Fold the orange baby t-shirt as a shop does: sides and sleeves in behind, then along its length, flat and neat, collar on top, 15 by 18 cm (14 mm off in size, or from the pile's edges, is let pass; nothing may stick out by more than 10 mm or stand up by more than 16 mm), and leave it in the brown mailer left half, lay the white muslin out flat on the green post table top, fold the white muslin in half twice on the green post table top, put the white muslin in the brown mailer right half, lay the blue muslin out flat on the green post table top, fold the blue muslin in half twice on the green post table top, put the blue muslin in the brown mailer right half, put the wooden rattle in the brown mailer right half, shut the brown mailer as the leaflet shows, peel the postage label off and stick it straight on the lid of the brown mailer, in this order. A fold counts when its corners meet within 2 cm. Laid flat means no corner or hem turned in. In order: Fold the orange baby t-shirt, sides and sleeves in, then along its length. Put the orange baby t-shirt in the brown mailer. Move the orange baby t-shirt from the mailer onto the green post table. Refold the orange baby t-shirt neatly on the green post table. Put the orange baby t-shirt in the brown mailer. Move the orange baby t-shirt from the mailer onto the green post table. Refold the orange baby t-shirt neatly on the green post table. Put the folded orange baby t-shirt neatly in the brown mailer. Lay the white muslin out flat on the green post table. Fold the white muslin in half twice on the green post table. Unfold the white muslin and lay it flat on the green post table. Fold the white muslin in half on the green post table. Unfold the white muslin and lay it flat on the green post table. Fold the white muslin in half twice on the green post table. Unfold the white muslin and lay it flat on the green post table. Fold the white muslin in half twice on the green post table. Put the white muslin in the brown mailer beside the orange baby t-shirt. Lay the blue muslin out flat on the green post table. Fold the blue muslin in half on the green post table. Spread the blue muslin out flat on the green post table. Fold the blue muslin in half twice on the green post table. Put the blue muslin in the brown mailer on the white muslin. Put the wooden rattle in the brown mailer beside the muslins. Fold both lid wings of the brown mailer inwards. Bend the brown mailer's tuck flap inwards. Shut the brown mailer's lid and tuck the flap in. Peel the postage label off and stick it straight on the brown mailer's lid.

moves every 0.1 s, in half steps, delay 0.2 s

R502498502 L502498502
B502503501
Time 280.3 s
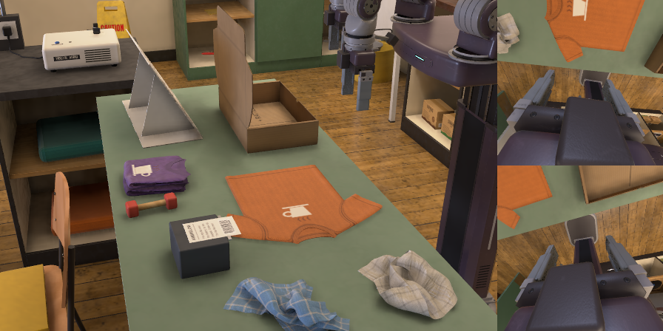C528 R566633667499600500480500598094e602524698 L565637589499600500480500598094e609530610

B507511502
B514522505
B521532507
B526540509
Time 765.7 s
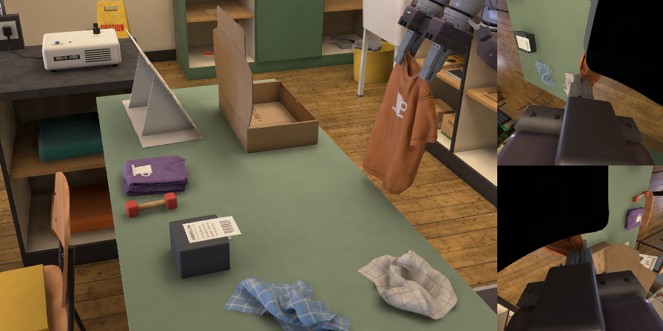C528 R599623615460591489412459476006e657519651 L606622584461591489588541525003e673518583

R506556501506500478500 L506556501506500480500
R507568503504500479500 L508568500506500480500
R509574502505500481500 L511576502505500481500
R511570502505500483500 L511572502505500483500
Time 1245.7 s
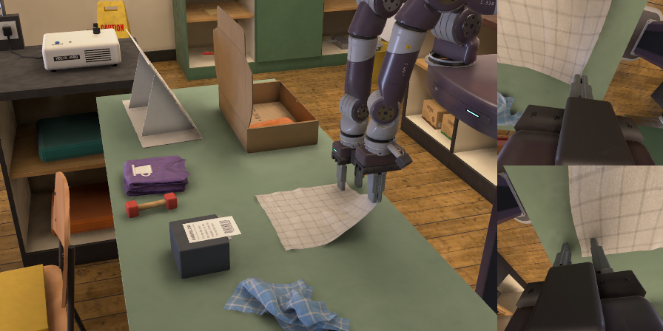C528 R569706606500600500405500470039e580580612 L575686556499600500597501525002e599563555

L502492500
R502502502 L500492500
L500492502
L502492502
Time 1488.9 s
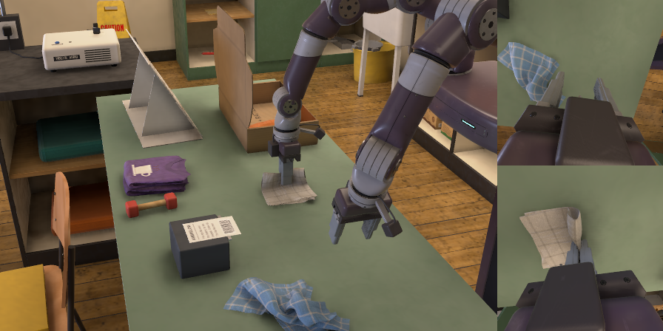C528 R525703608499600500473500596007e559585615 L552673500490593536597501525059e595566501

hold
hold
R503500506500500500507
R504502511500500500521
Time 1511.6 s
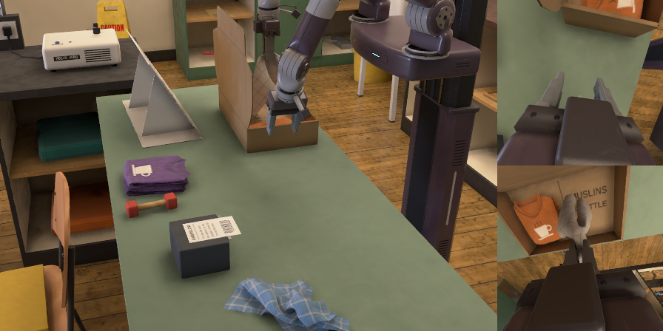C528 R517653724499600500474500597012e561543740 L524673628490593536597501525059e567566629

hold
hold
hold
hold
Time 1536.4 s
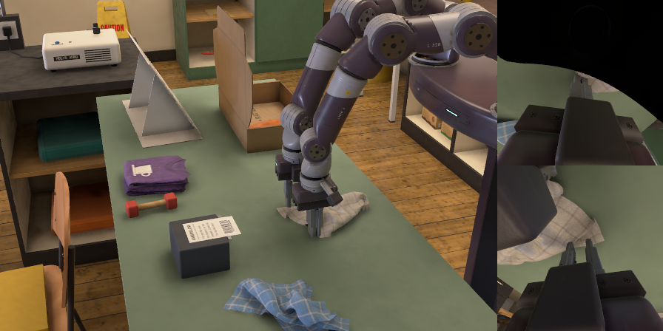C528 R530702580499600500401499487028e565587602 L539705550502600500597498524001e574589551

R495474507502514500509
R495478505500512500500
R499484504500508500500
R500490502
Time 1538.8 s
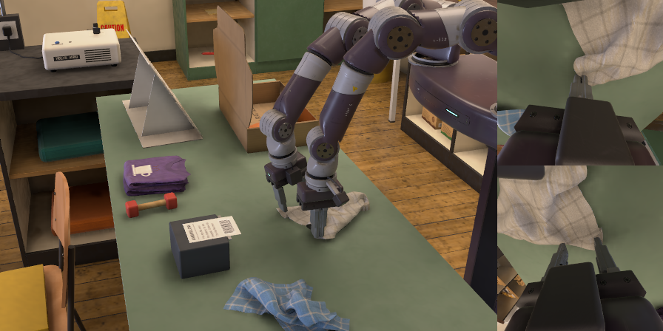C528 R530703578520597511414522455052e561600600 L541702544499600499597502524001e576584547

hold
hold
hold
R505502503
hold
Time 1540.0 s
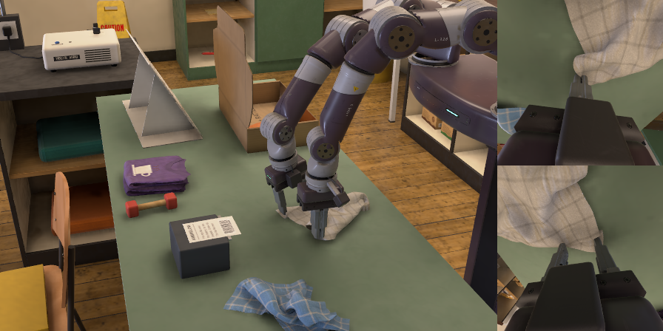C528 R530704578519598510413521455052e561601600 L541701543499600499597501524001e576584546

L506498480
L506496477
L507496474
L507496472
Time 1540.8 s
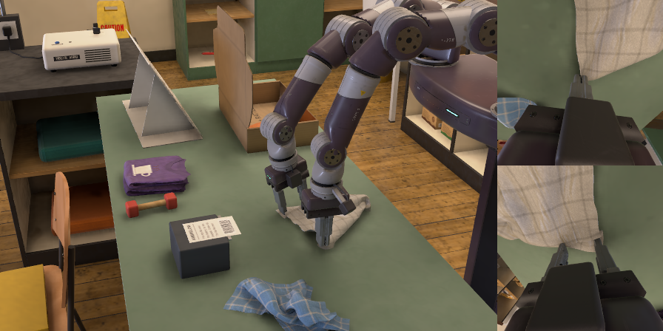C528 R530704578519598510413521455052e561601600 L543701532499600499597501524001e577583539

L504496479
L505498483
L504498487
hold
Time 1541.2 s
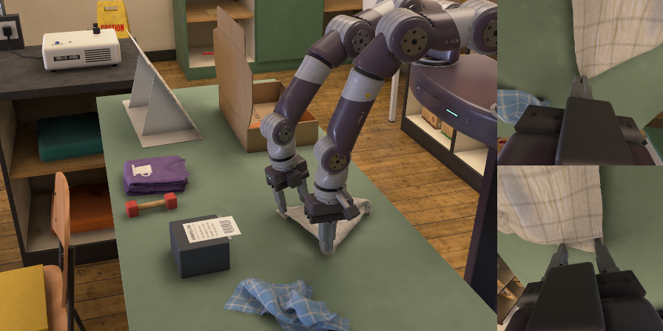C528 R530704578519598510413521455052e561601600 L544700527499600499597501524001e578582535

L502498500
hold
hold
R504504501499504504500
R504506501496508511497
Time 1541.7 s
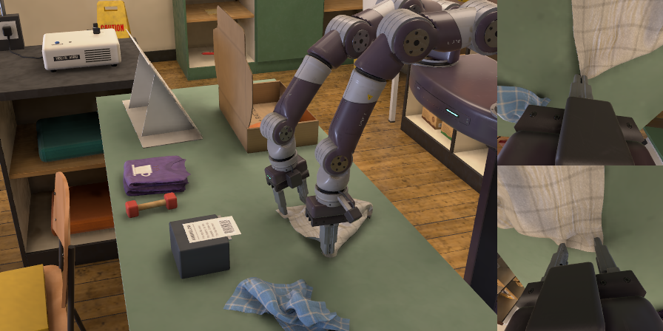C528 R530704578519598510413521455052e561601600 L544700526499600499597501524001e578582535

R504506501494508513500
R504506501494508513500
R504504501494508513500
R504504501494510513500
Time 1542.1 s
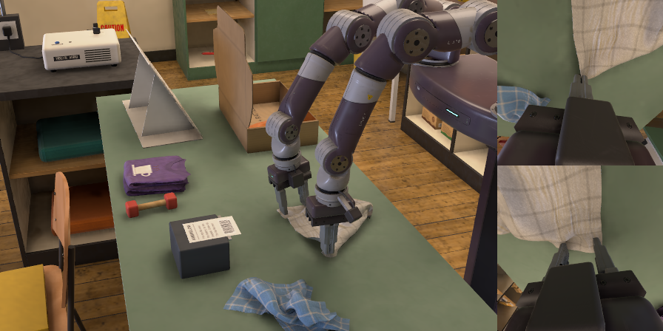C528 R530705577511599506410512459049e563596600 L544700526499600499597501524001e578582535

R502504502494510513500
R502502502496508511497
R502500500497506507500
hold
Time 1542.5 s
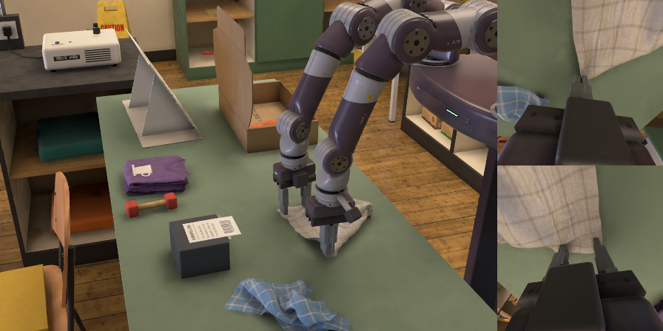C528 R530706577501600501406501465049e564593601 L544700526499600499597501524001e578582535

R502498502500500500500
hold
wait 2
R500500502500500500503
R498502500
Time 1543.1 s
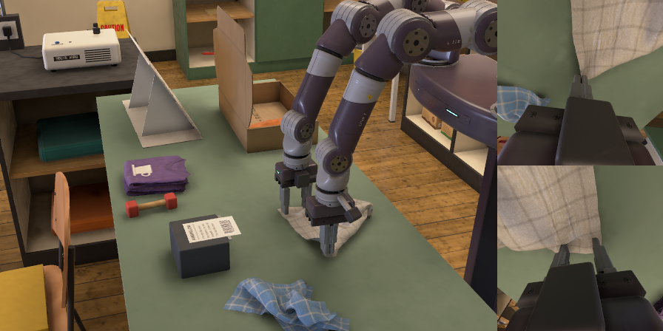C528 R530706577499600500406499466046e565592600 L544700526499600499597501524001e578582535

R498504500
R500504502500500500497
hold
hold
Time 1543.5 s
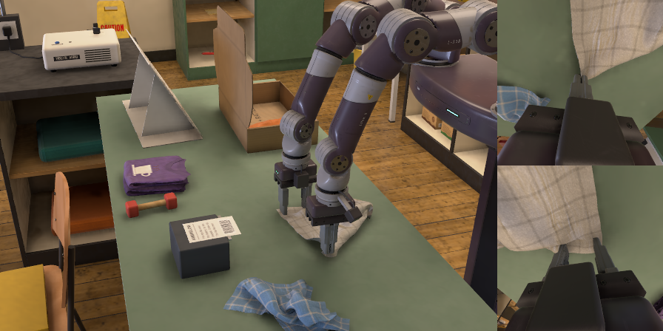C528 R530706577499600500406499466046e564593600 L544700526499600499597501524001e578582535

R500506502500500500497
R500504500
R498504500500500500497
R496504501
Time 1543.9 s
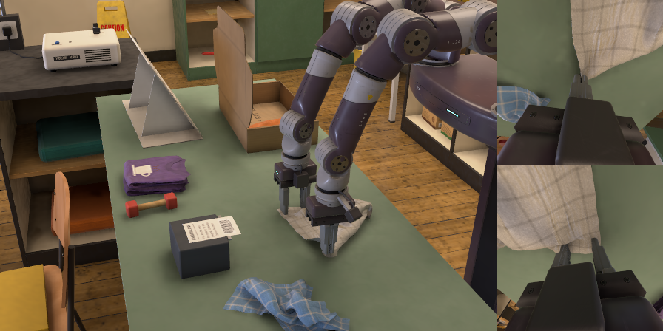C528 R530706577499600500406499466043e564593600 L544700526499600499597502524001e578582535

R496504501500500500496
R498504500
R498504500500500500496
R498504500
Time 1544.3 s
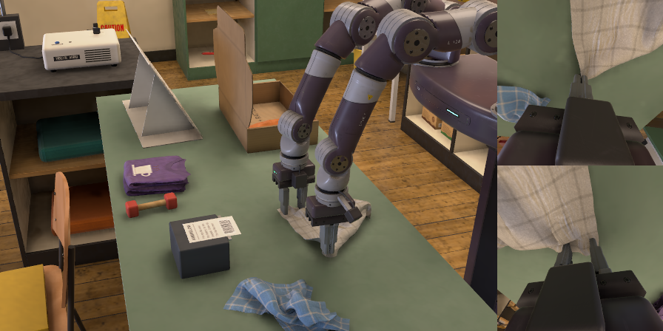C528 R529706576499600500406499466036e564594601 L544700526499600499597501524001e578582535

R498504500500500500496
R498504500
R498504500500500500496
R498504500
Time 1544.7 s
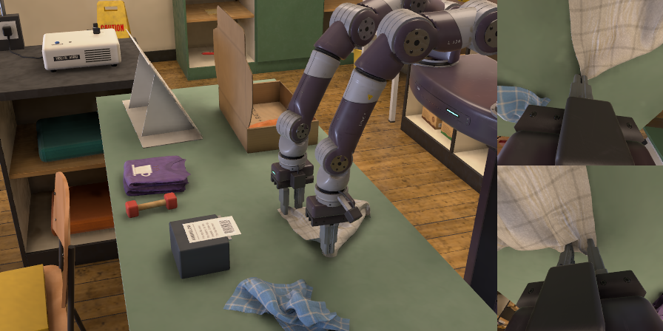C528 R528706576499600500406499466028e564594601 L544700526499600499597501524001e578582535

R498504500500500500496
R496504501
R496504501500500500496
R498502498
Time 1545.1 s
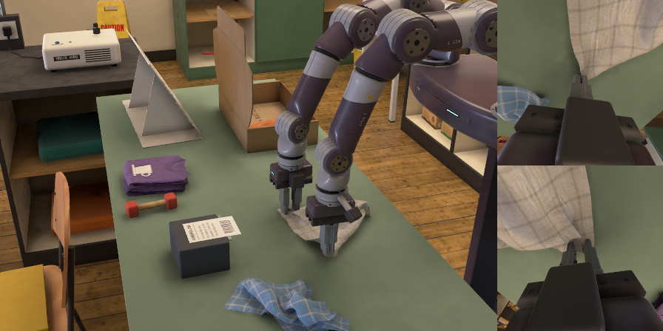C528 R527706576499600500406499466020e564595601 L544700526499600499597501524001e578582535

R498502500500500500496
R498504500
R498504500500500500496
R498504500
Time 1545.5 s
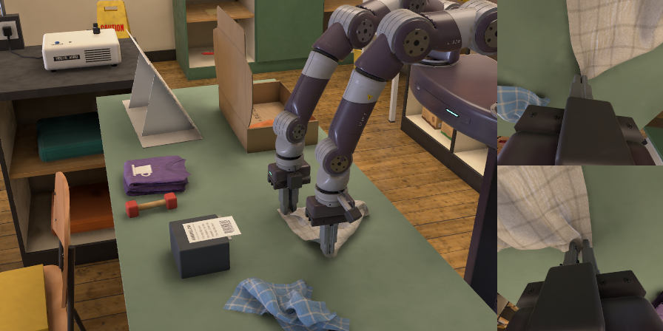C528 R526706575499600500406499466013e563595601 L544700526499600499597501524001e578582535

R498504500500500500495
R496504499500500500495
hold
R500502500
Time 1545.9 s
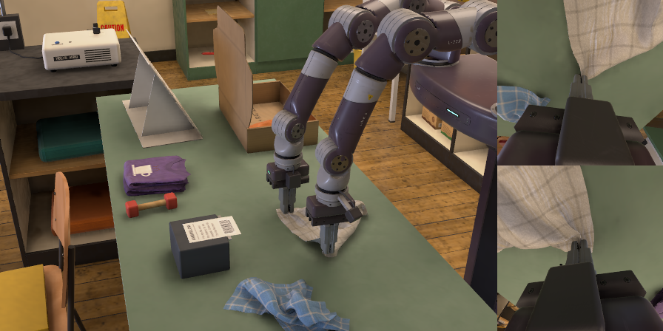C528 R525706575499600500406499466002e563596601 L544700526499600499597502524001e578583535

R502502502
hold
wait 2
R505492503 L498488502
R507480507500504500500 L496478503
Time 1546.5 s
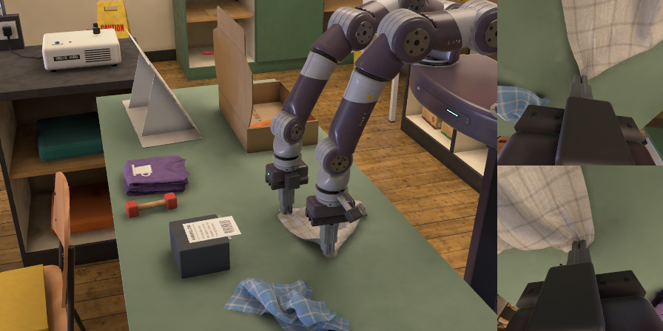C528 R525706575499600500406499466002e563596601 L544700526499600499597501524001e578582535

R508466509500506502500 L497470505
R508458513500506500500 L495464507
R511452514500506500500 L495458507
R511448514500508500500 L493454507
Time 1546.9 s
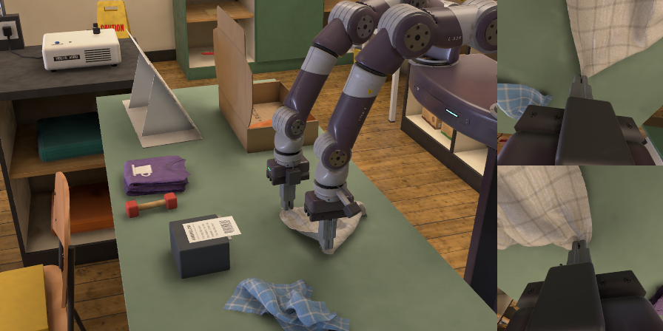C528 R526701576499600500405499469002e564589602 L543695526499600499597502524001e579578536

R511448516 L496452511
R511448516502504498500 L500450512
R514448518 L504448511
R516450517500502500500 L507448513
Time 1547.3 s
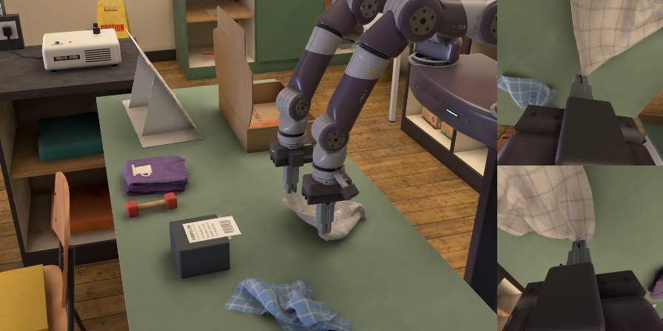C528 R528690580499600500404499473002e566578604 L542685528498600499597502524001e582570538

R516452517 L511446516
R516452517 L514444518
R516452519 L516446517
R516452519 L517448517
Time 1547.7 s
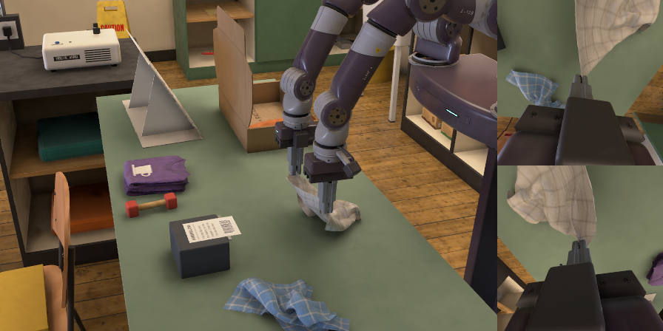C528 R531679583499600500403499475002e570567608 L544674531498600499597502524001e587560540

R518454519 L518448519
R520456521 L518450521
R523456522 L520452521
R523454522 L522452520
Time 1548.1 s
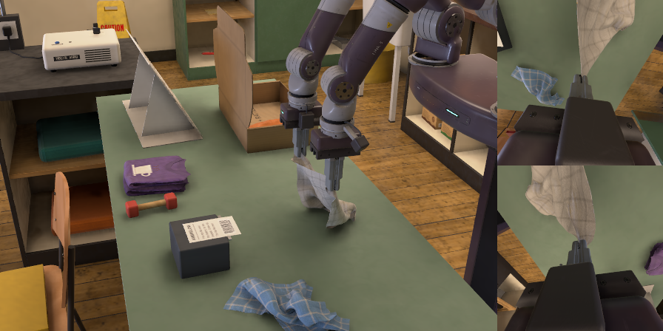C528 R534669587499600500403499475002e575558612 L547662535498600499597502524001e594551543

R523454522 L523450522
R525454524 L525450524
R529454525 L529452523
R531454525 L531454525
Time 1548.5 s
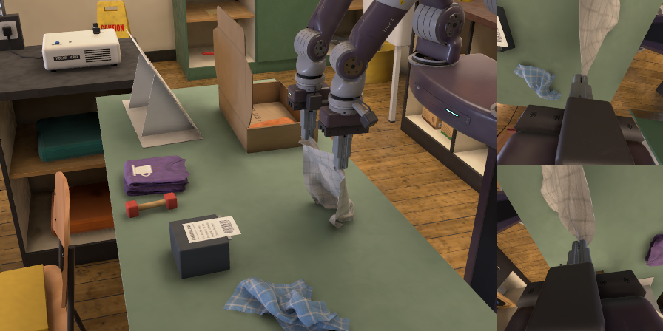C528 R539659592499600500403499475002e581549617 L552651540498600499597502524001e602543547

R531458525 L533458524
R533464526 L537462524
R537470524 L537468524
R539474523 L539474521
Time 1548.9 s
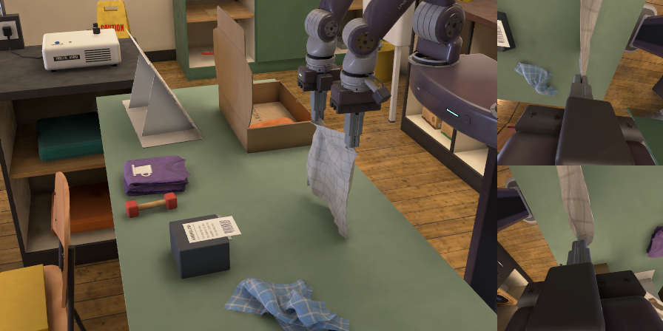C528 R546650598499600500403499475002e590541622 L559642545498600499597502524001e611536549

R543480522 L545482520
R547486522 L549486521
R546488520 L548488519
R544490516 L544490516
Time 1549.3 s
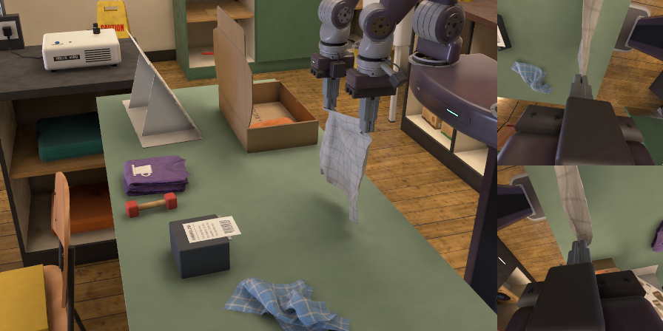C528 R555645603499600500403498475002e598536627 L568637550498600499597502524001e620532551

R535492514 L535494514
R527494511 L527496511
R515496505 L515496505
hold
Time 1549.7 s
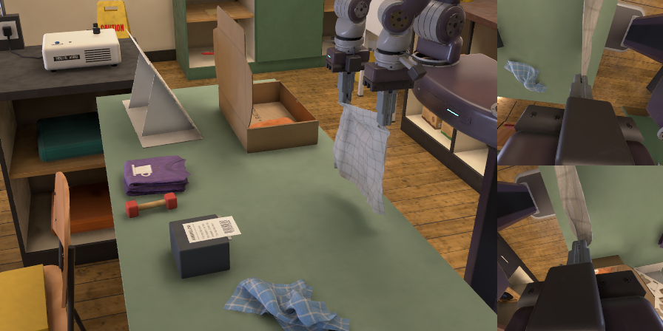C528 R563643606499600500403499475002e604534630 L577635553498600499597502524001e627530552

hold
hold
hold
hold
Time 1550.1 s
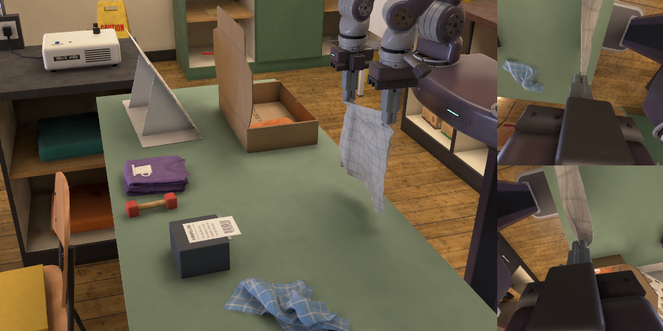C528 R564643606499600500403499475002e604533630 L578635553499600499597502524001e628529552

hold
hold
hold
hold
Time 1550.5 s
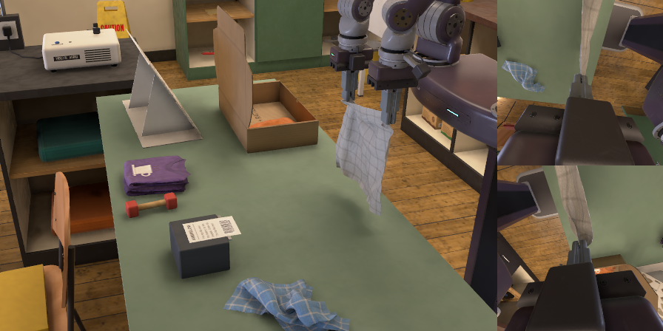C528 R564643606499600500403499475002e604533630 L578635553499600499597501524001e628529552

hold
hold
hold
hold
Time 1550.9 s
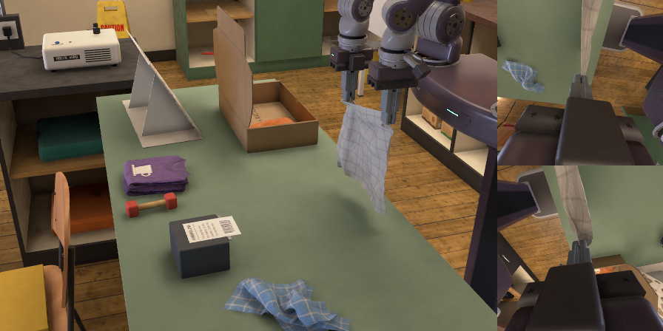C528 R564643606499600500403499475002e604533630 L578635553499600499597501524001e628529552

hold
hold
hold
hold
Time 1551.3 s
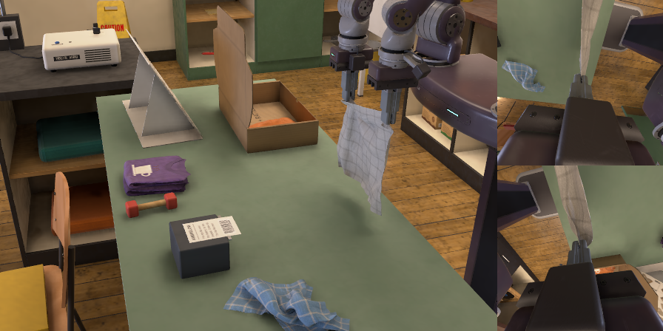C528 R564643606499600500403499475002e604533630 L578635553499600499597501524001e628529552

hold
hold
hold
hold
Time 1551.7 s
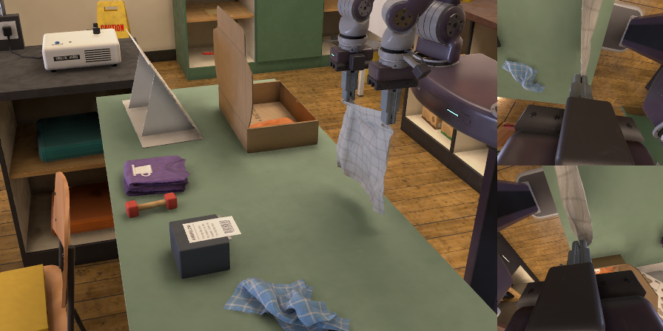C528 R564643606499600500403499475002e604533630 L578635553499600499597501524001e628529552

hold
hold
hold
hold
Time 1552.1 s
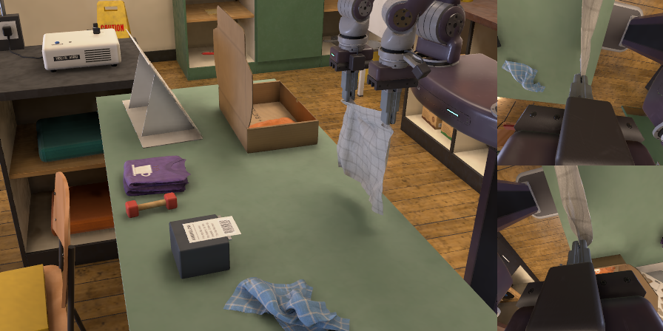C528 R564643606499600500403499475002e604533630 L578635553499600499597501524001e628529552

R500510502 L500508500
R500520502 L499518496
R498528502 L497526494
R496536501 L495534493
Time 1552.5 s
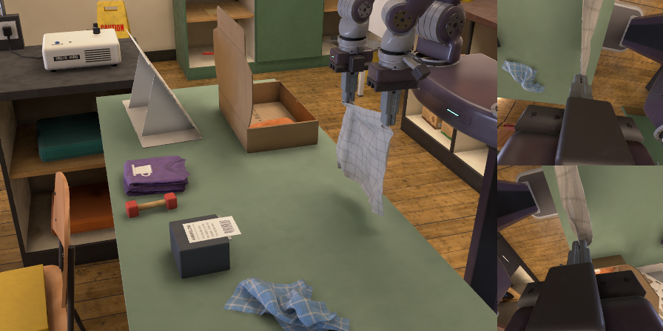C528 R564645607499600500403499475002e603534629 L577637553499600499597501524001e626530552

R492540500 L489540494
R485540497 L478540494
R481536495 L474538493
R478534494 L470536491
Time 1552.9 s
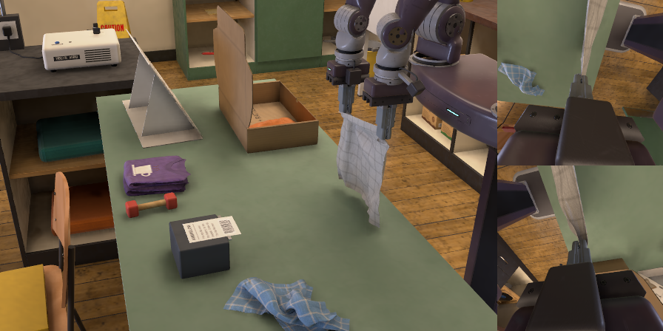C528 R562654606499600500403500475002e596539625 L574646552499600499597501524001e617534552

R477532494 L468534492
R472528493 L468534492
R472528493 L468534492
R472528491 L466532490
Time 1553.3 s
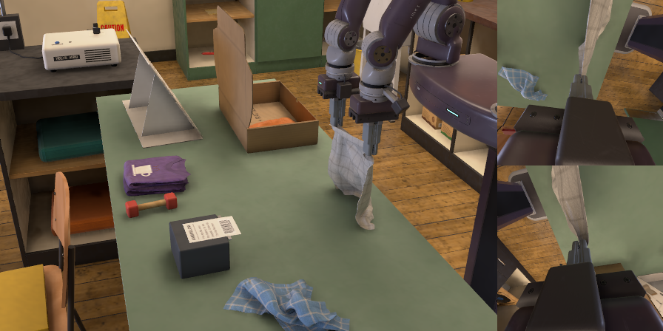C528 R556662605500600500403500475002e588545622 L567654550499600499597501524001e607540551

R470526491 L464530491
R470526491 L464532491
R472528493 L466532492
R472530493 L466532492
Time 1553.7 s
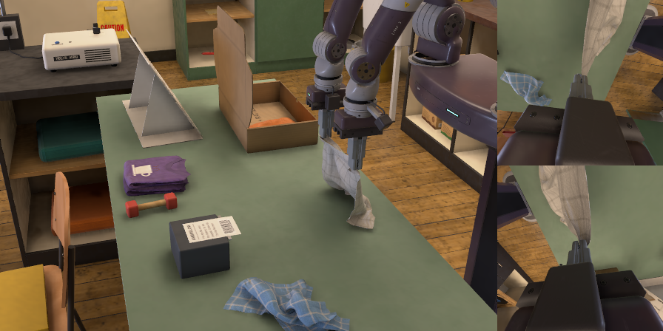C528 R549668603500600500403500475002e581551619 L558662547499600499597501524001e598547550

R470528493 L466532492
R470528493 L468532492
R472528491 L468532492
R472528491 L466534490
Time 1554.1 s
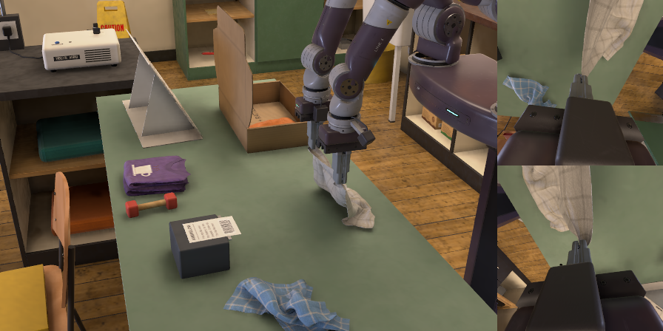C528 R542675601500600500403500475002e574558617 L550669546499600499597501524001e590555548

R470528493 L466534490
R470530493 L466532492
R470530491 L466532492
R472528491 L466532492
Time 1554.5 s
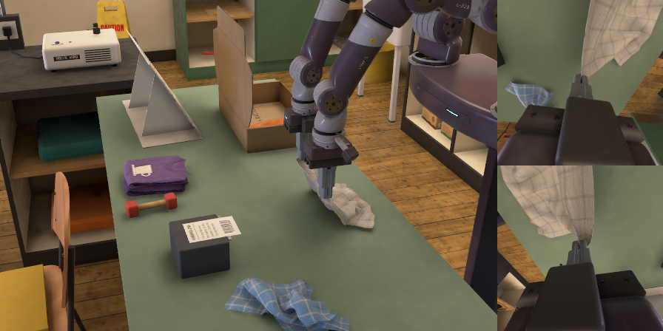C528 R535682599500600500403500475002e569566616 L542677543499600499597501524001e584564547

R470528493 L466532490
R470528493 L466532490
R470528491 L466532492
R470528491 L466532492
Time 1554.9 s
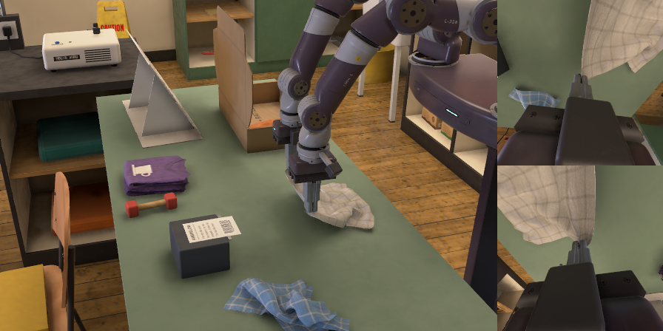C528 R528689598500600500403500475002e564574614 L534685541499600499597501524001e578574546

R470528491 L466532490
R470528491 L466530490
R470528491 L466532492
R470528491 L466532492
